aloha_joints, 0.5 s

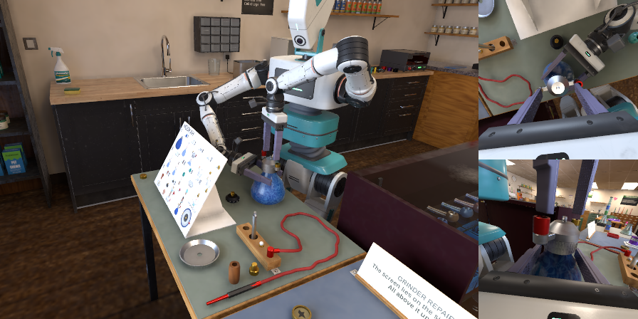R joints 58 36 -106 94 -5 39 -129, 301 75 101, -26 95 -14, 96 26 0, 86. L joints 122 18 -115 125 -70 63 -109, 306 53 203, 0 1 -100, -40 -92 -1, 84. Torso joints 380. Base. Camera 1171 797 687, -62 -66 -42, -74 67 3
[2.135, 0.322, -2.013, 2.176, -1.230, 1.099, -1.899, 0.65, 1.018, 0.624, -1.856, 1.643, -0.089, 0.674, -2.251, 0.67, 0.380, 0.000, 0.000, 0.000]

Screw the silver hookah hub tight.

[2.269, 0.253, -2.136, 2.169, -1.110, 0.962, -0.845, 0.65, 1.018, 0.622, -1.859, 1.639, -0.091, 0.672, -2.249, 0.63, 0.379, 0.000, 0.000, 0.000]
